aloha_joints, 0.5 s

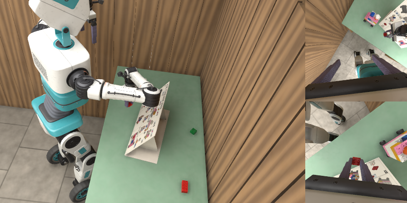R joints 89 45 -111 120 -101 73 -19, 362 -176 846, -1 0 -100, 99 10 -1, 31. L joints 111 35 -60 119 -51 115 -82, 272 137 1195, 0 0 -100, 0 -100 0, 128. Torso joints 385. Base. Camera -362 -1124 2182, 47 49 -74, 79 -61 11
[1.945, 0.606, -1.048, 2.069, -0.889, 2.006, -1.435, 1.00, 1.560, 0.788, -1.931, 2.100, -1.763, 1.266, -0.331, 0.24, 0.385, 0.000, 0.000, 0.000]

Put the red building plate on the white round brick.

[1.946, 0.606, -1.048, 2.065, -0.887, 2.008, -1.437, 1.00, 1.652, 0.495, -1.788, 1.640, -1.510, 1.391, 0.049, 0.00, 0.384, 0.000, 0.000, 0.000]
